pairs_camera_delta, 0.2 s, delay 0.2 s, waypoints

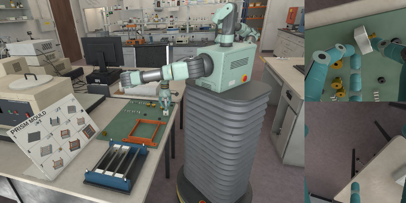R 510 -352 1359, 6 89 44, -97 -5 22, 142, tips 0 -82 147, 71 41 147, -71 41 147. L 97 39 1316, 6 90 44, 1 44 -90, 21, tips 0 36 147, 9 -5 147, -9 -5 147. Base. Camera 692, -6 -89 -44

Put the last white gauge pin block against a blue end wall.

R: position x=+0 y=+0 z=+0 rotation rx=+0.1 ry=-0.1 rz=+0.1 | L: position x=+1 y=+14 z=+6 rotation rx=+0.0 ry=-0.4 rz=-0.2 grip=-1 thumb thumb_x=+0 thumb_y=+0 thumb_z=+0 index index_x=-1 index_y=+0 index_z=+0 middle middle_x=+0 middle_y=+0 middle_z=+0 | base forward=+0 left=+0 turn_left=+0.0
